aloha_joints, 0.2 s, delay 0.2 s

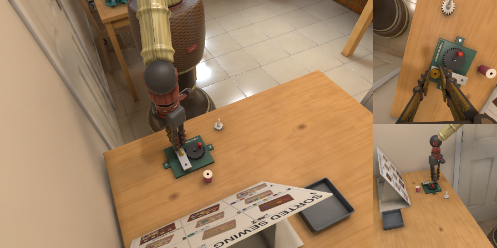R joints 35 46 20 67 0 47 49, 620 -410 61, 0 0 -100, 99 10 0, 24. Torso joints 250. Camera 1016 -603 714, -52 32 -79, 62 78 -9
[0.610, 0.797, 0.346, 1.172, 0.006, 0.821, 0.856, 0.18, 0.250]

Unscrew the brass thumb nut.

[0.611, 0.792, 0.352, 1.170, 0.010, 0.823, -0.066, 0.15, 0.250]
